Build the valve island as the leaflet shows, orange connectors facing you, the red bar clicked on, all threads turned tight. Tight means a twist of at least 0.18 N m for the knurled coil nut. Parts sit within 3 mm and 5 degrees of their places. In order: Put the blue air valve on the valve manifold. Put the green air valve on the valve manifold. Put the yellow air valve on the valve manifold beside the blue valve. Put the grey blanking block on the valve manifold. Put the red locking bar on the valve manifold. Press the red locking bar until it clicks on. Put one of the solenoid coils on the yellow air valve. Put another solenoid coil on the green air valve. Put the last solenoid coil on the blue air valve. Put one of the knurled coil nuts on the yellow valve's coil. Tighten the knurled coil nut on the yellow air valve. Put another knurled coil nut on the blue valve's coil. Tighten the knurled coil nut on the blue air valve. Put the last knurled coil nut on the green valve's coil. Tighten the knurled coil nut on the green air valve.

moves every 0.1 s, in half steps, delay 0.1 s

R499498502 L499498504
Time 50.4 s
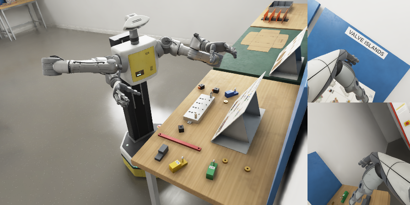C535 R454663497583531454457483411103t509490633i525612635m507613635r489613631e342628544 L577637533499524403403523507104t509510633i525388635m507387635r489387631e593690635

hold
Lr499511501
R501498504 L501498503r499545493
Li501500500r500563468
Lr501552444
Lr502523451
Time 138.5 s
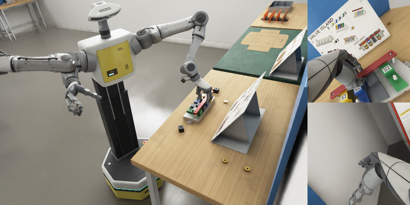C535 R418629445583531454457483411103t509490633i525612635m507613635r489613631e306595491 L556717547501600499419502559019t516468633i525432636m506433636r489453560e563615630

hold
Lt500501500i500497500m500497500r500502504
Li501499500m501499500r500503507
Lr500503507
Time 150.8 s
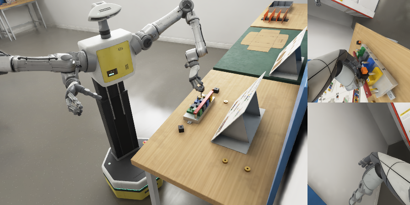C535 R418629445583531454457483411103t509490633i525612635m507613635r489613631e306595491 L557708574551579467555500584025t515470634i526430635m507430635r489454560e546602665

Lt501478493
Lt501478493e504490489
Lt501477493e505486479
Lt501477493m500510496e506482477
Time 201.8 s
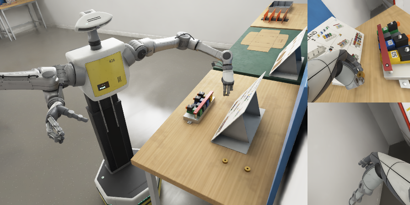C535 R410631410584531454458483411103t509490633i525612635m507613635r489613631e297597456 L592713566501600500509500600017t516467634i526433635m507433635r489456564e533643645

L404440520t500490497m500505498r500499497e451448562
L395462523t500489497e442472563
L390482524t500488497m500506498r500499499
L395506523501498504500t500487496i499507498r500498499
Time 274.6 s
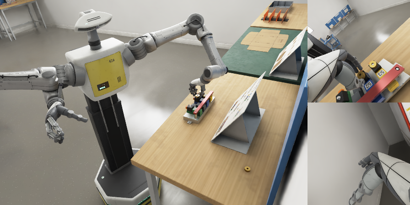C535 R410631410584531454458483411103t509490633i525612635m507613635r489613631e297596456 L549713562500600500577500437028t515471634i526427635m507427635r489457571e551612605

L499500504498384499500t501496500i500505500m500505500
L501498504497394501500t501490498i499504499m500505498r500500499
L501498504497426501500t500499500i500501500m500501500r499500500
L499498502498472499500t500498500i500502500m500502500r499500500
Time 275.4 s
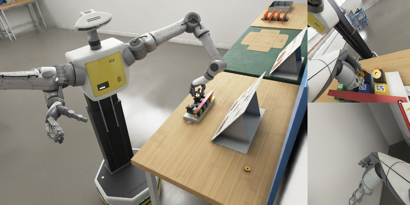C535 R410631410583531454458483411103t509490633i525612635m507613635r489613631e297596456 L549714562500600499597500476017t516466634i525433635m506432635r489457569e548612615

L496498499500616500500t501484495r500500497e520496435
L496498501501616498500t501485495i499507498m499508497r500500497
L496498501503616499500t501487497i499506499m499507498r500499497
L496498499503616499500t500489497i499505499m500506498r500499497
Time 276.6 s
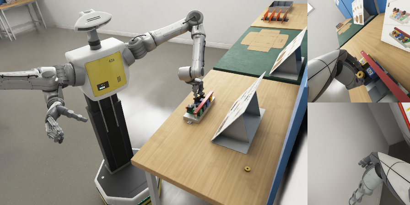C535 R410631410584531454458483411103t509490633i525612635m507613635r489613631e297596456 L549714561500600500435500424021t516468634i526432636m506431636r489455562e551607602

L499498502500390500500m500499500
L499498502500386500500t500503500i499496500m500497500e505512491
L499498502499386502500
L499498502499384502500r500500502
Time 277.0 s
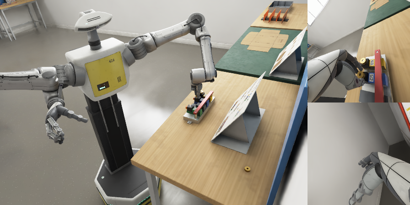C535 R410631409583531454458483411103t509490633i525612635m507613635r489613631e297596456 L549714561500600500516500401027t515471634i526428636m507428636r489455562e552610600

L499498502499384502500r500501505
L501498504499386502500r500501506e491506537
L501500503499386502500r500501506
L499502502498384499500t500499501i500503500m500503500r500500505
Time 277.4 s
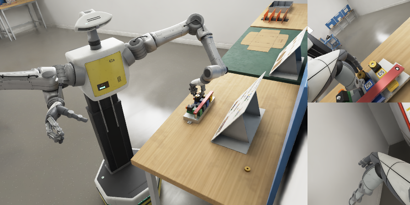C535 R410631410584531454458483411103t509490633i525612635m507613635r489613631e297596456 L549713562500600500577500436028t515471634i526427636m507427636r489457567e551612605

L499500504498384499500t501496501i500505500m500505500
L499498504498394499500
L499498504497426501500t501494499i500504499m500503499
L499498502497472501500t500498499i500501499m500501499
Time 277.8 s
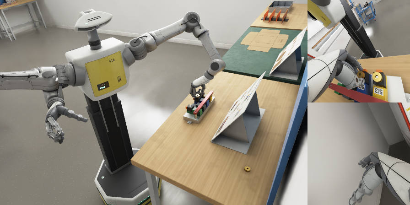C535 R410631410584531454458483411103t509490633i525612635m507613635r489613631e297596456 L549714562500600501600500508021t515469635i526431636m507431636r489456571e547612617

L500498500498534499500m500502499
L498498499498586499500t500498500e525502441
L496498499498610499500t500497499
L498496499501616498500t501492498i499503499m500503499r500500498
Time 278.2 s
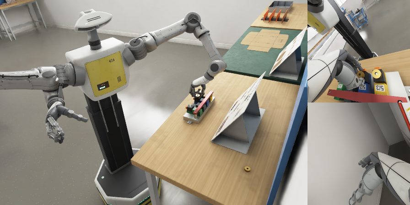C535 R410631410583531454458483411103t509490633i525612635m507613635r489613631e298596456 L550714562500600499597500476021t515468635i526431635m507431635r489456571e548612615

L497496501503616499500t501487496i499507498m500505498r500500497
L497496501503616499500t501486496m500505498r500500497
L497498501501614498500t501486496i499508498m500506498r500500497
L497496501501614498500t501486496m500505498r500500497e506488464
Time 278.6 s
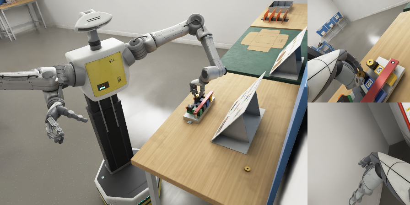C535 R410631410583531454458483411103t509490633i525612635m507613635r489613631e297596456 L549714562499600499549499413019t516467634i526432635m507432635r489456568e552612604

L497496501503616499500t501487496r500500497
L498496499503616499500t501487496i499507498r500500497
L498498499501614498500t501488497m500504499r500499497e496484499
L497498501499606497500t500492498i499504499m500503499r500500498
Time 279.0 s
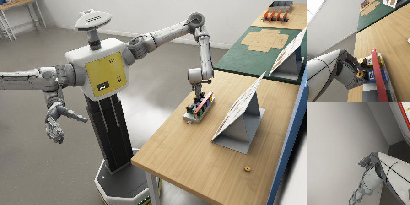C535 R410631409584531454458483411103t509490633i525612635m507613635r489613631e297596456 L549714561499600500469499405018t516466634i526432635m507433635r489456564e552610600

L497496501499574497500t500498500i500501500m500501500r500500501
L498496499501528498500t500501500i500499500m500500499
L500496500500464500500m500499500r500500502
L500496500500414500500i500499500
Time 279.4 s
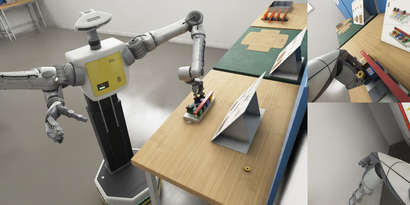C535 R410631410584531454458483411103t509490633i525612635m507613635r489613631e297596456 L549714562500600500435499424021t515468634i526430635m507432635r489456565e551607602

L500498500502390501500t500500499i500499500m500499500e509512474
L499500502502386501500t500502500i500497500m500497500
L499498502500384500500t500503500i500498500
L499498504499384502500t500502500m500498500
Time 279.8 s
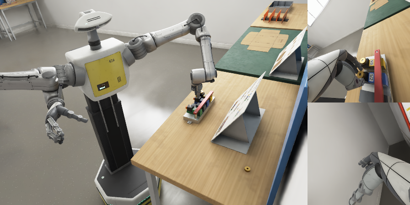C535 R410631409583531454458483411103t509490633i525612635m507613635r489613631e297596456 L549714561500600500506500400025t515469634i526428635m507429635r489456565e552610599

L499498504497384501500m500499500r500500503
L501498504498384499500m500499500r500501504e491506539
L501500503500384500500r500500504
L499500502497384501500t500499500i500502500m500502500r500500503
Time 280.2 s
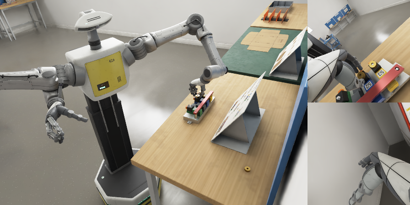C535 R410631410584531454458483411103t509490633i525612635m507613635r489613631e297596456 L549714562501600500577500436027t515471634i526428635m507427635r489457569e551612605

L499500504497384501500t501497501i500504500m500505500r500500502
L499498504497394501500
L499498504497426501500t499500500i499501500m500500499
L499498502498460499500t501491497i499505498m500504498r500500499
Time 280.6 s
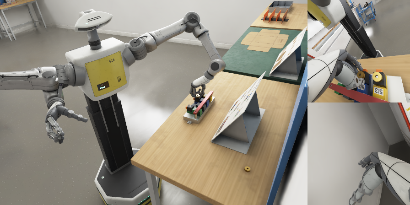C535 R410631410584531454458483411103t509490633i525612635m507613635r489613631e297596456 L549714562500600500599500512022t515469635i526431635m507431635r489457571e546612620

L500498500498484499500t502483495i499508498m500508497r500500497
L498498499t502481494i499509497m500510497
Lt502479493i498511497m499511496r500500497
Lt501480494r500500497
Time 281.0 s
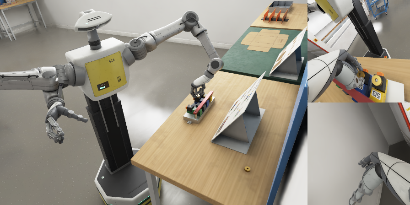C535 R410631409583531454458483411103t509490633i525612635m507613635r489613631e298596456 L550714562500600500598500518018t516466634i526433635m507432635r489457568e545611621

L497498503500510500500t501482494i498510497m499510496r500500497
L497498501501550498500t501483495i499509498m500509497r500500497
L498498499501590498500t501486496i499507498m500507498r500499497e528504438
L499498497501610498500t500487496i499506498m501506498r500499497
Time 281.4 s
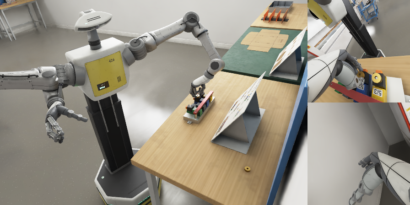C535 R410631410583531454458483411103t509490633i525612635m507613635r489613631e297596456 L549714562500600499600500496017t516467634i526434635m506433635r489457564e546612619

L497496497503614499500t500490497i499504498m500505498
L496498499503616499500t500493498i499503499m500504498r500499498
L496498499503616499500t500494499m500503499e516494440
L496496499503614499500t500493498r500498499
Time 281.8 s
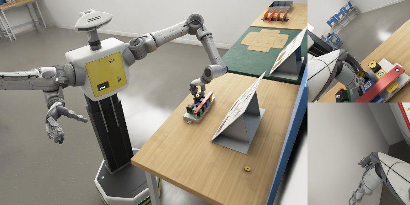C535 R410631409583531454458483411103t509490633i525612635m507613635r489613631e298596456 L550714562500600499566499425019t516467634i525433635m506433635r489455561e551612606

L496496499503616499500t500490497i499505498m500505498
L496498501503616499500t500490497i499505499
L496498501503616499500t500491498m500505498e500484481
L496498501501614498500t500488497i499506499m500506498
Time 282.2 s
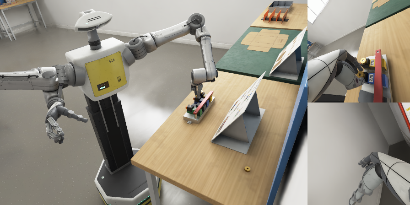C535 R410631409583531454458483411103t509490633i525612635m507613635r489613631e297596456 L549714562500600499490499401018t516467634i525433635m506433635r489454561e552610600

L496496501501606498500t500491498i500504499m500504499
L496496501501574498500t500498499i500501499m500501499
L497498501500528500500t500501500i500499500m500500499
L499496502500464500500t500501500m500499500
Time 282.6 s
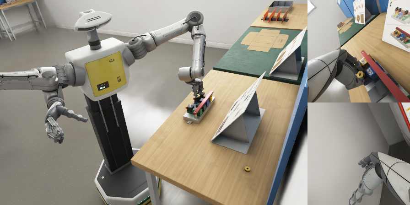C535 R410631410584531454458483411103t509490633i525612635m507613635r489613631e297596456 L549714561500600500433500425020t516467634i526432635m506432635r489454561e551608602

L500496500500414500500t500501500i500499500m500499500e509508469
L498498499502390501500t500501500m500499500
L500498500500386500500t500502500i499498500m500498500
L499498502500384500500t500501500
